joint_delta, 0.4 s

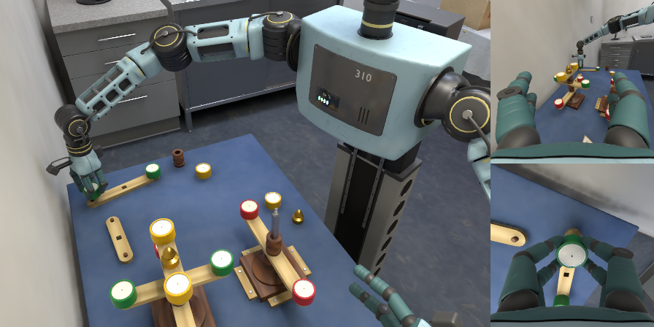R joints 83 52 -111 51 -77 63 -96, 551 -479 56, 5 -2 -100, 6 -100 2, 23, tips 19 -20 130, 19 20 130, -19 20 130, -19 -20 130. L joints 24 52 -4 82 136 -86 8, 497 277 331, 16 -99 -7, -98 -15 -13, 112, tips 19 66 131, 19 -66 131, -19 -66 131, -19 66 131. Torso joints 739. Base. Camera 760 390 808, -51 -57 -65, -74 68 -1

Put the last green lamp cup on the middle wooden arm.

R483484522463508511291485t499518493i500470485m500472486r500529486 B500500500
